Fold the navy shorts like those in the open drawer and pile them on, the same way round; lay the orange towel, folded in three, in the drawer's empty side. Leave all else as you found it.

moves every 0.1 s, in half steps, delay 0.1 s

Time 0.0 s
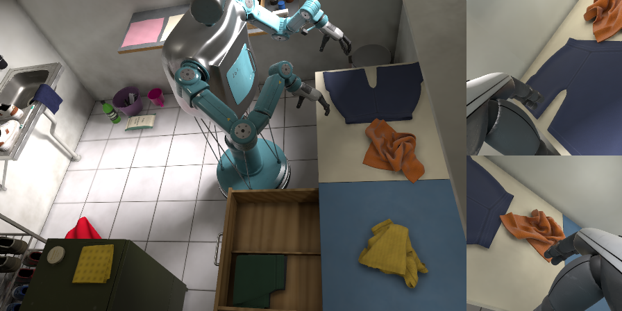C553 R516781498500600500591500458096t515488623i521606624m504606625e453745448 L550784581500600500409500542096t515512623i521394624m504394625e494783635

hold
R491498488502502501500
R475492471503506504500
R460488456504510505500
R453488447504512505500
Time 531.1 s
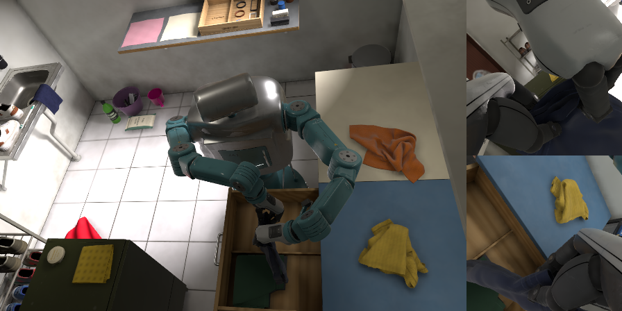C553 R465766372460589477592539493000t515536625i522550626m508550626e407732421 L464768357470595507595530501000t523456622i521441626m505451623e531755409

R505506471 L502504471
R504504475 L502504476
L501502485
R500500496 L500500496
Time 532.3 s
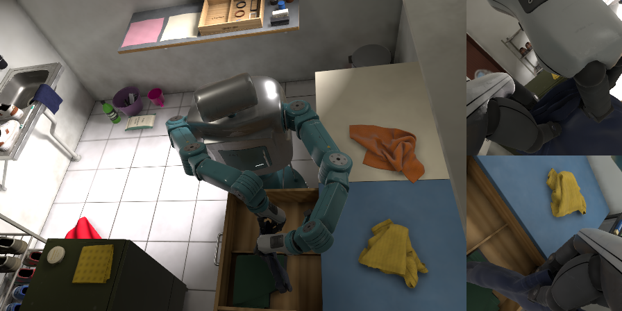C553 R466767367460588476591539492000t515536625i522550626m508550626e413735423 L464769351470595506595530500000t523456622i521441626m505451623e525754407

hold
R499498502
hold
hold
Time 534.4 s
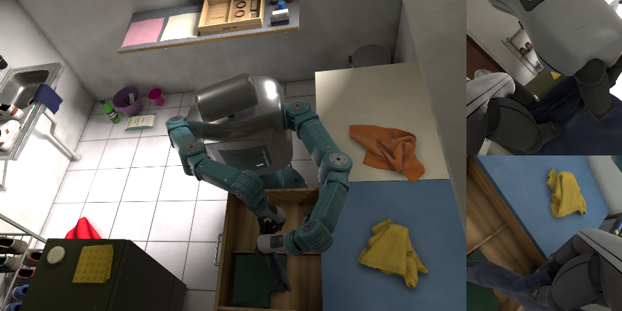C553 R466767367460588476592539492000t515536625i522550626m508550626e413735423 L464769351470595506595530500000t523456622i521441626m505451623e525754407

hold
hold
hold
hold
R504502500497502494500 L502502501499502493500
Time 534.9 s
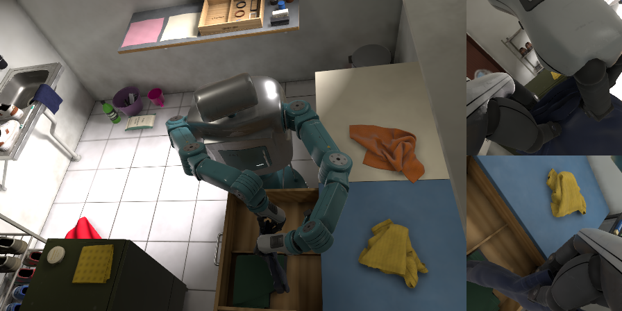C553 R466767367460588477592539492000t515536625i522550626m508550626e413735423 L464769351470595506595530500000t523456622i521441626m505451623e525754407

R509506500493504487500 L504504500499504486500
R509508500492504485500 L504506500500504484500
R512508499493504487500 L509506500500504487500
R514508499494504490500 L512506499499506490500t497474487
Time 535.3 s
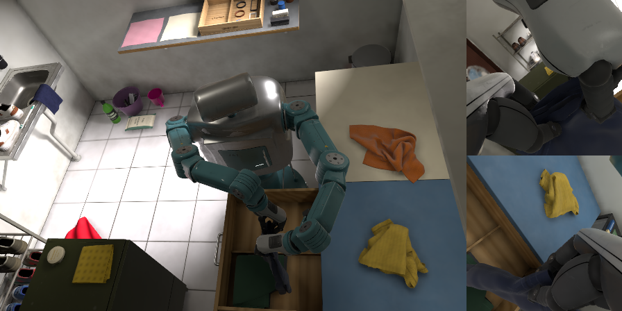C553 R468768367466590473594531488000t515536625i522550626m508550626e405734420 L466770352479598507598521497000t523456622i521441626m505451623e521751407

R516508500497506494500 L512508499499508493500
R519508499497508496500 L513510500500510496500
R524508497497508496500 L516508500500510496500
R524508497497508496500 L519508499499508497500
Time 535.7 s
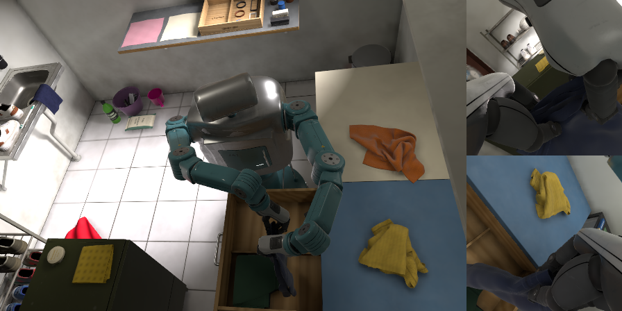C553 R472770367469591472595527482000t515536625i522550626m508550626e406735420 L469772351484598507598517491000t523456623i521441626m505451623e518750406

R522510498497508496500 L517508498497508496500
R517510498498506499500 L513510498497506496500
R510510499498504499500 L507510499499504497500
R503510499 L502512501
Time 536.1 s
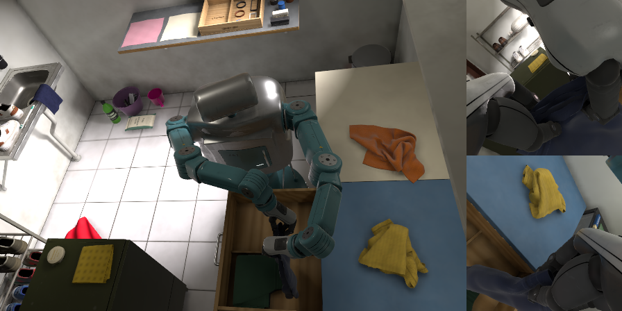C553 R476772366469591473594525477000t514536625i522550626m508550626e409736420 L472774351486599507598515486000t523455623i521441626m505451623e517751406

R495512502 L496512500
R488514501 L488512501
R483514502 L483514502
R480514503 L480514503497500501500
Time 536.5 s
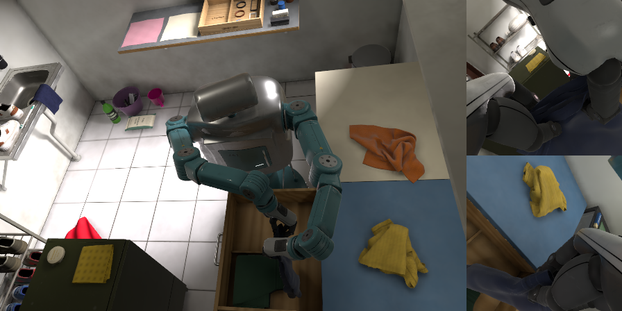C553 R474775366469591472594525477000t514536625i522550626m508550626e405736419 L471777351487599507598514485000t523455623i521441626m505451623e517752406

R478514502 L478514502
R476516503 L476512503
R473516504 L473512504
R470516504501498498500 L471514503498498499500
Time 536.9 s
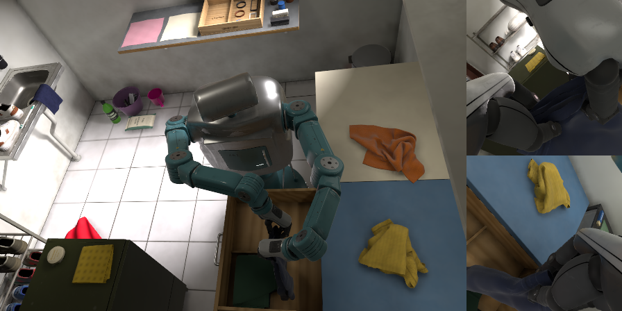C553 R470778367469591472594525477000t514536625i522550626m508550626e400736417 L467779352486599506598514485000t523455623i521441626m505451623e518754405

R469514503 L469514503498496499500e504502502
R464514503501496498500 L467514502498494499500
R461514504499494497500 L466512504498494499500
R459516505 L464514503498496499500
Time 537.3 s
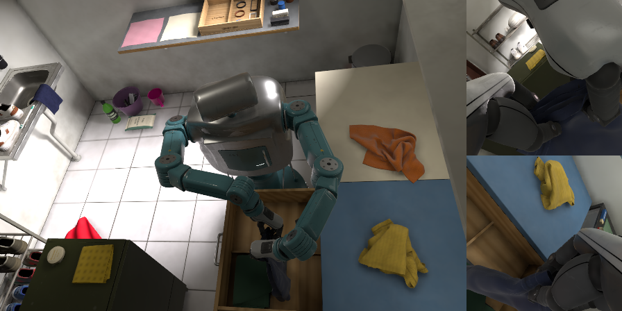C553 R463781368471592472595523479000t514536625i522550626m508550626e387736415 L459783352487599504598513488000t523455623i521441626m505451623e518755405

R459518505499496497500 L464516503499496497500
R461518504499496497500 L463516505497496496500
R461518504501496498500 L463516505497496496500
R461518504502496496500 L463516505497496496500
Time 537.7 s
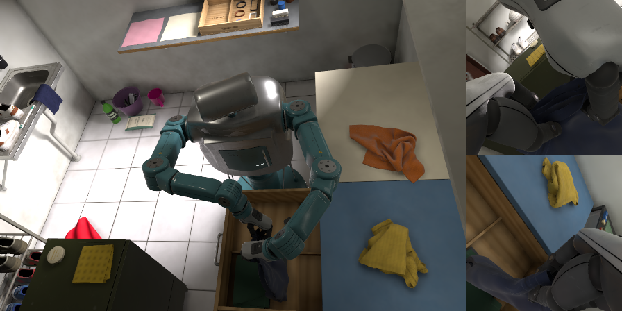C553 R455785369474592470596521482000t514536625i522550626m508550626e379737414 L452786353489599503599511491000t523456623i521441626m505451623e516757405

R459520505500496496500 L461518504497496496500
R458520507500496496500 L459518505498496495500
R458520507500498496500 L460520506498496495500t497474486
R458520507499498493500 L460520506498496495500
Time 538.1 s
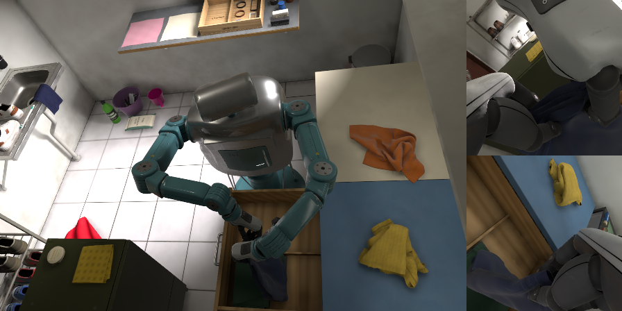C553 R447789370478592469597519485000t514536625i522550626m508550626e368740414 L444789354492600501599508494000t523456623i521441626m505451623e513758404

R459520505499496493500 L461520504498496495500e473494495
R459520505499496493500 L459518505499496493500
R459520505501498494500 L461516504499496493500
R462518507500498496500 L463516505498498495500
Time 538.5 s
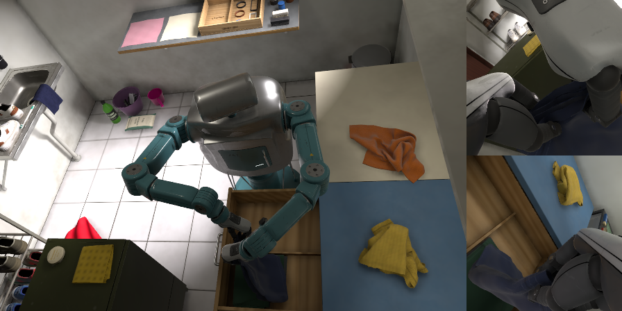C553 R438793371483593468598513487000t514536625i522550626m508550626e357744416 L436794355497600500600503497000t523456623i521441626m505451623e507757403

R465516506498498495500 L466516504498498495500
R466516504498498495500 L469516503500498496500
R466514504500498496500 L467514502500498496500
R469514503501498494500 L469512503498498495500
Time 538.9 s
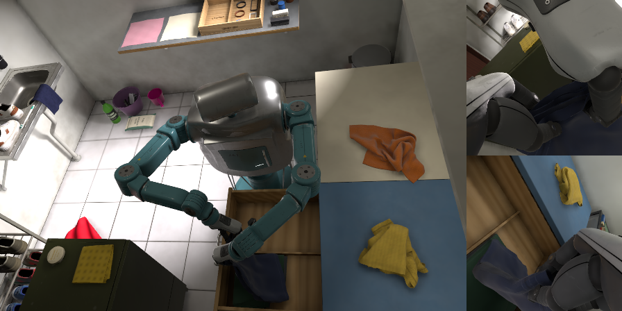C553 R429798372488594467599509489000t514536625i522550626m508550626e346749420 L427798356501600500600499498000t522456623i521441626m505451623e498758403

R469512503501498494500 L470512504499498493500
R469512503500498496500 L471512503
R471512503498498495500 L471512503500500496500
R473512504498500495500 L473512504498500495500
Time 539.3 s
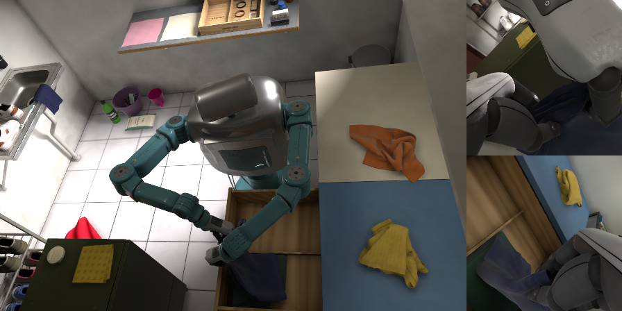C553 R423800373492594467599505490000t514536625i522550626m508550626e340752422 L422800357505600500600495500000t522456623i521441626m505451623e493758404

R475510505500500496500 L475510505498498495500
R485506503 L485506503
R496502500 L496502500501500498500
hold
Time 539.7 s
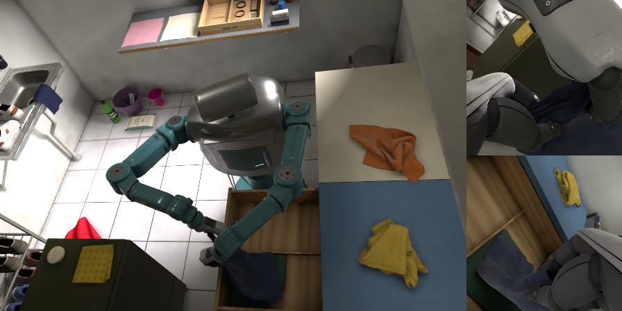C553 R419802374495594467600502490000t514536625i522550626m508551626e335754426 L417802357508600499600492500000t522456623i521441626m505451623e486759405

hold
hold
hold
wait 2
R500492496497500501500 L499490497501502503500
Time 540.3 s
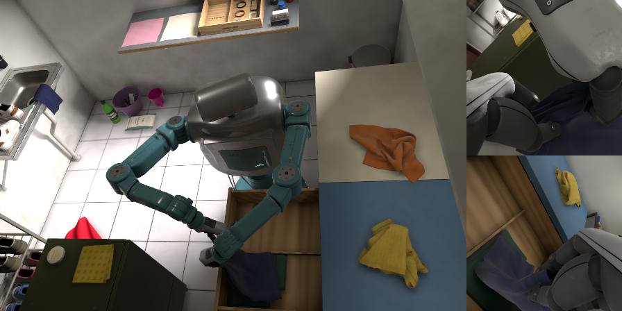C553 R419802374495594467600502490000t514536625i522550626m508551626e336754425 L417802357508600500600492500000t522456623i521441626m505451623e486759405

R502484492495502504500 L500480496501504507500
R505480491497502505500e515478494 L503476495
R508482493499502506500 L506478494499502506500
R508482493499502506500 L507480495499502506500
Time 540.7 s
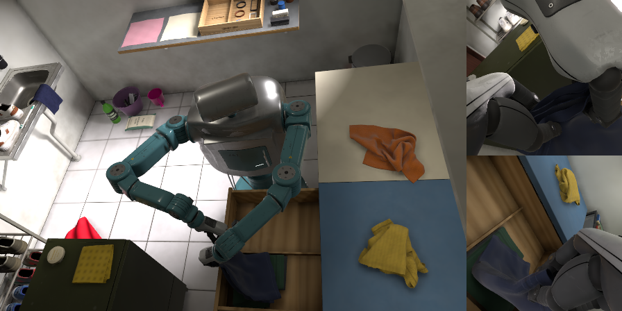C553 R420798372491593465599506489000t514536625i522550626m508551626e338751424 L417798356504600500600496498000t522456623i521441626m505451623e486757405

R510484494499502506500 L510482494499502506500
R512482495499502506500 L509480496499502506500
R512484495499502506500 L509480496500502504500
R515484494500502504500 L512482495500502504500
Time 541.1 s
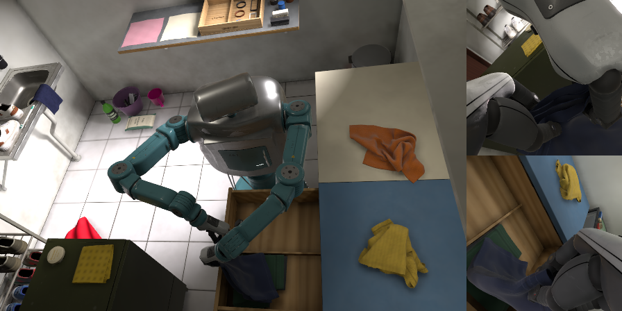C553 R421795371487593465599510488000t514536625i522550626m508550626e341748423 L419794355500600499600500497000t523456623i521441626m505451623e488757405

R515484494500502504500 L515484494500502504500
R519484494500500504500 L520484493500502504500
R522484494500500504500 L522482494500500504500
R524484493500502504500 L524484493500500504500e525490500
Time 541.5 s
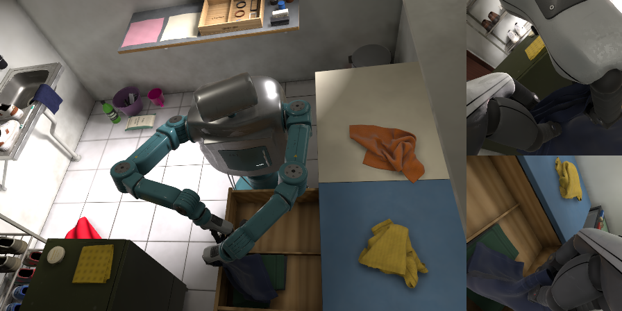C553 R425791369483592465598513487000t514536625i522550626m508550626e347745420 L423790353496600499600504496000t523456623i521441626m505451623e492756404

R527484492500502504500 L526484494499502506500
R529486493500500504500 L529484493500502504500
R528488495500500504500 L528486495500500504500
R517492498 L517492498501500503500
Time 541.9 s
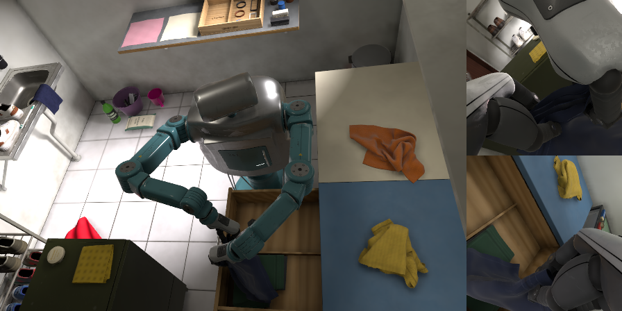C553 R430789368480592465598516486000t514536625i522550626m508550626e352743419 L428788352493600499600507495000t523455623i521441626m505451623e496755404

R507496499
hold
hold
hold
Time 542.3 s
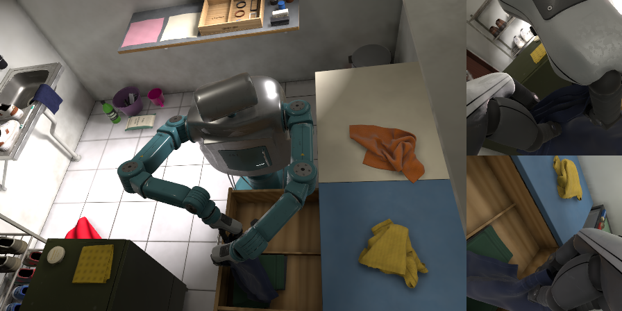C553 R432788368479591465598517486000t514536625i522550626m508550626e355742418 L429787352492600499600508495000t523455623i521441626m505451623e498755404

hold
L500498500
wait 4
R512492499500504504500 L510492499496504503500
R522484498499508506500 L519486499494508503500
R528480499499510506500 L523484499495508504500
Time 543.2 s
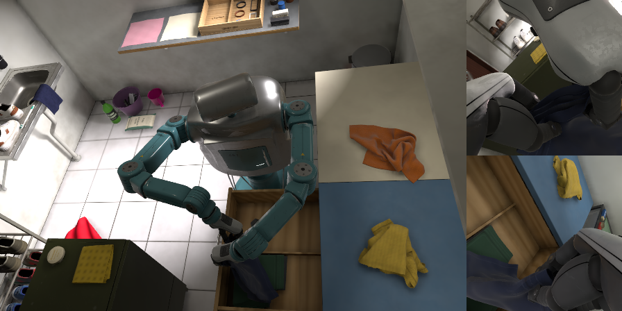C553 R433787368477591465597519484000t514536625i522550626m508550626e358740417 L431786352491600497599509493000t523455623i521441626m505451623e500755404

R526480498500510504500 L522484498495508504500
R527482496498508504500 L521484500495508504500
R529482497498508504500 L523484499495508504500
R530482496498508504500 L526486498495508504500
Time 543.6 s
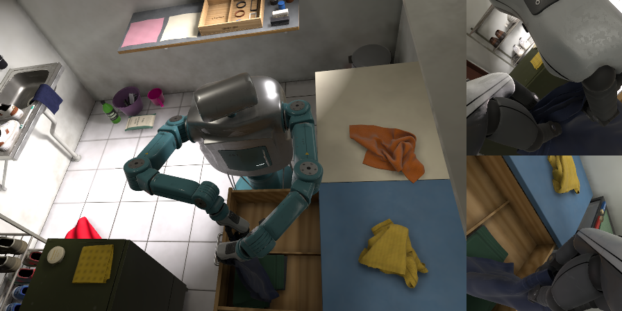C553 R439783367472590467595522478000t514536625i522550625m508550626e366736416 L435783351487599494598512486000t523455623i521441626m505451623e504754404

R530482496498508504500 L525486500498508504500
R530484496498508504500 L526488498498508504500
R531486497498508504500 L524486497498508504500
R531486497498508504500 L527488496499508502500
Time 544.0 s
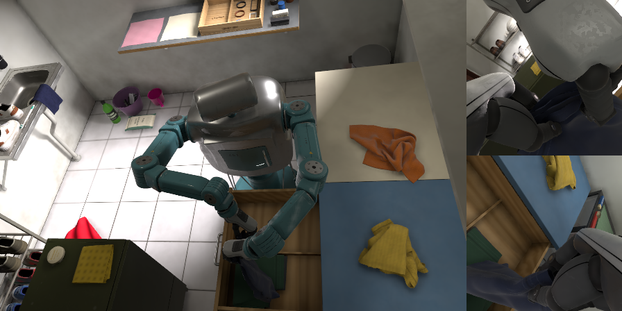C553 R444780366468589468593524473000t514536625i522550625m508550626e372734416 L440780351484599493597514481000t523455623i521441626m505451623e506754404

R532486495498508504500 L529488497499508502500
R534486496498508504500 L529488497499508502500
R536486497499508502500 L531488497499508502500
R537486495497508501500 L531490497499508502500
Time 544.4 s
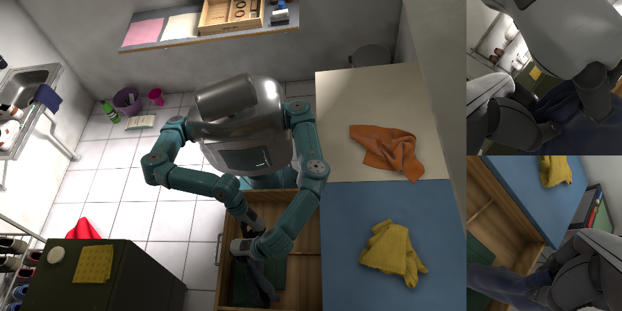C553 R452776365463588469590526466000t514536625i522550625m508551626e384732417 L447777350482598494595516475000t523455623i521441626m505451623e507753404

R537488495497506501500e548508499 L531490497499508502500
R538488493498506504500 L534490496499508502500e499488502
R538490493499508502500 L534490496499508502500
R541488495499508502500 L536488497499508502500
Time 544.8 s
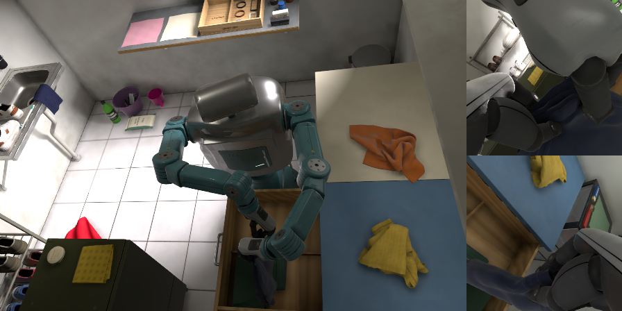C553 R459774364461587470589527462000t514536625i522550625m508551626e393733417 L453775349480598494594517470000t523455623i521441626m505452623e507752404

R539490496499506502500 L533492498500508500500
R523494495 L520496497
hold
L500500500500500500500
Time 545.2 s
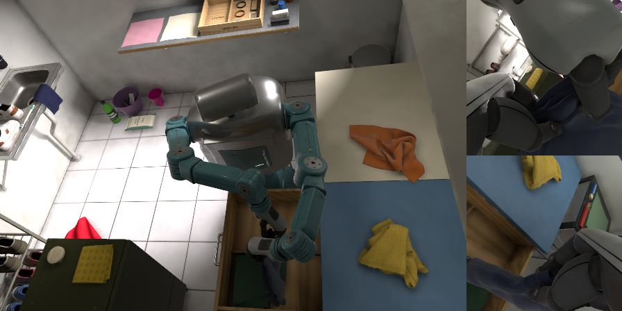C553 R466772363459587472587528458000t514536625i522550625m508551626e403734419 L459773349479598495592518465000t523455623i521441626m505452623e505749405

hold
hold
hold
hold
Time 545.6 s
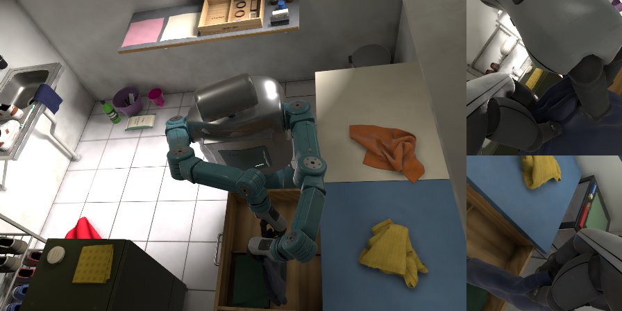C553 R466772363459587472587528458000t514536625i522550625m508551626e403734419 L459773349479598495592518465000t523455623i521441626m505452623e505750405

R502500501500502500500
hold
hold
hold
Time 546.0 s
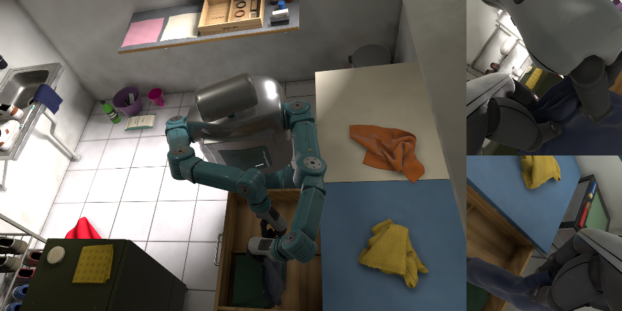C553 R466772363459587472586528458000t514536625i522550625m508551626e403734419 L459773349479598495592518465000t523455623i521441626m505452623e505750405

hold
hold
hold
hold
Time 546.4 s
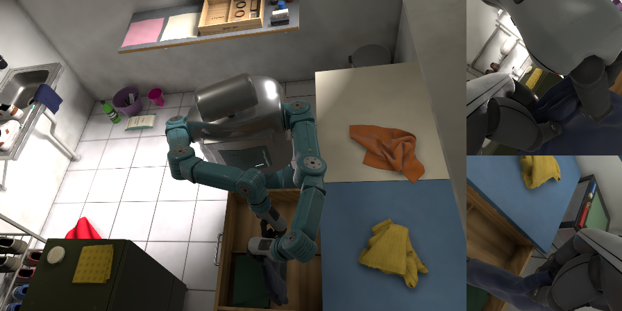C553 R466772363459587472586528458000t514536625i522550625m508551626e403734419 L459773349479598495592518465000t523455623i521441626m505452623e505750405

hold
hold
R497504501 L497506501
R495508502 L493512501
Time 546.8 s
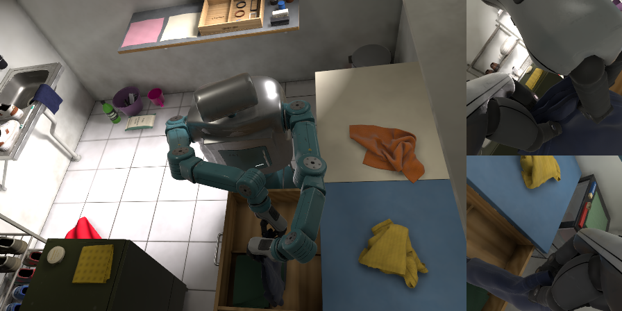C553 R466772363459587472586528458000t514536625i522550625m508551626e403734419 L459774349479598495592518465000t523455623i521441626m505452623e505750405

R492512502e487488502 L490514501501498498500
R489512503e485474510 L487514502
R486512504498498499500e485458519 L486514501
R483514502e489456521 L485514503498500499500
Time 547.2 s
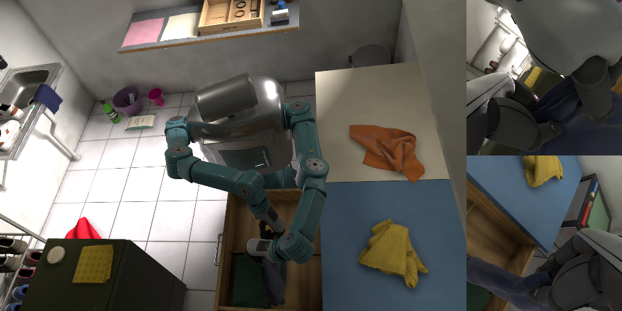C553 R465775363458587472586528458000t514536625i522550625m508551626e401731420 L457776349480598495592518466000t523455623i521441626m505452623e507752404

R478514502e487462520 L480514503
R478514504501498498500e482470516 L480514503499498497500
R472514505e473476513 L476516503499496497500
R468514505499498497500e467478510 L471514503499496497500
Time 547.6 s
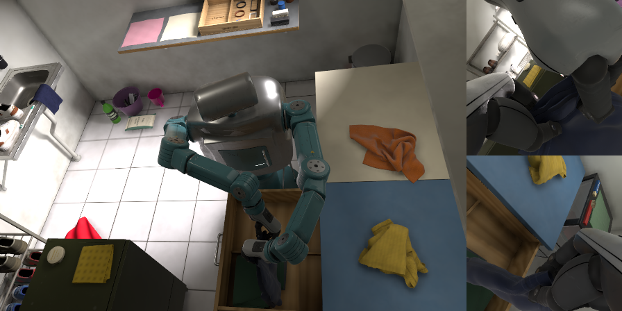C553 R460778364460587471587527459000t514536625i522550625m508551626e396722424 L453780350481598494593516467000t523455623i521441626m505452623e507754404

R467514507500496496500e461480509 L468514505501496498500
R464514508500494496500e458482507 L465514506502496496500
R461516509500494496500e454486505 L465516506500494496500
R461516509500494496500e455490503 L463516505500494496500
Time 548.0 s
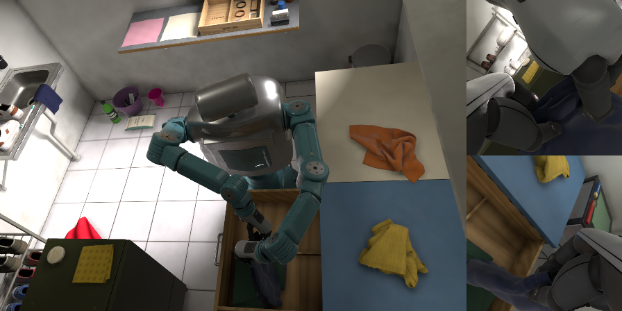C553 R453781365463588469589524462000t514536625i522550625m508551626e390719425 L447782350483598494594514469000t523455623i521441626m505452623e506755404

R462518507500494496500e456496501 L466518504500494496500
R463518505500494496500e458498502 L466518504500494496500
R462520507500494496500 L465518506500494496500
R461520509500494496500 L465518506500492496500
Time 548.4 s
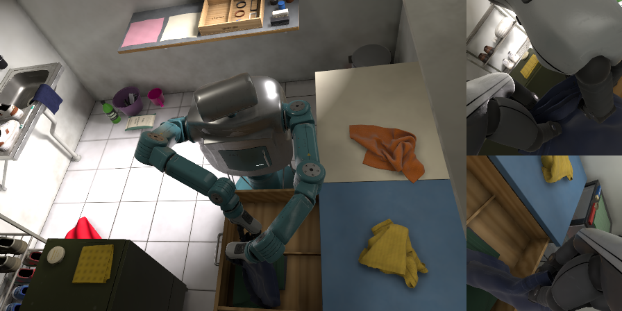C553 R444786367468589467592520466000t514536625i522550625m508551626e378717426 L439787352488599494596510474000t523455623i521441626m505452623e503757403

R459520508500494496500 L465520506500492496500
R461522509502492496500 L467522507500492496500
R461524509502492496500 L467522507500492496500
R461524509500492496500 L468522505502492496500e479500498
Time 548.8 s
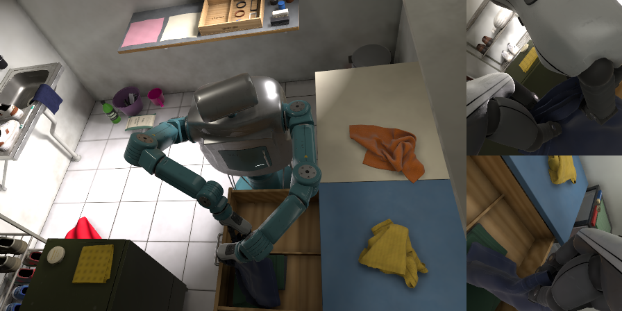C553 R436790369473590466594518471000t514536625i522550625m508551626e368719427 L431791353492599494598507480000t523455623i521441626m505452623e500758403

R464522508500492496500 L468522505502492496500e479498500
R465520506502492496500 L468520505502492496500
R467520507502494496500 L472520505500494496500
R469520506501494494500 L475520505501494494500
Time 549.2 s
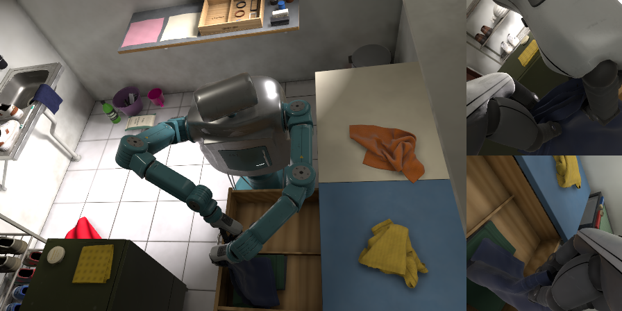C553 R429795370477591465596515476000t514536625i522550625m508551626e361721427 L425795354494600495599505485000t523455623i521441626m505452623e496758403

R469520506501494494500 L475518505503492495500
R469518506502494496500 L475518505502492496500
R472518505502492496500 L477518505502494496500
R474518506502492496500 L477518505502494496500
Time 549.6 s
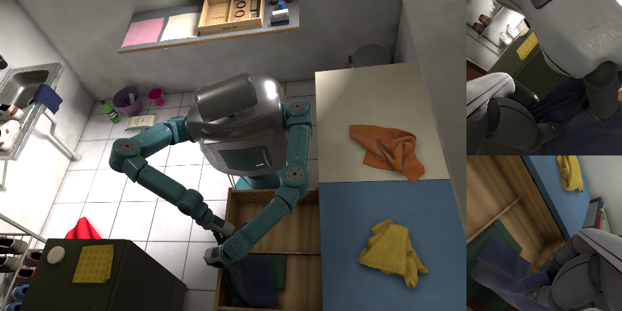C553 R422799371483592465598511481000t514536625i522550625m508551626e351726428 L420800355499600496600501491000t522455623i521441626m505452623e491760404

R474516506502494496500 L478516504503492495500
R477514505502494496500 L482514504503494495500
R487510502 L489510503501496498500
hold
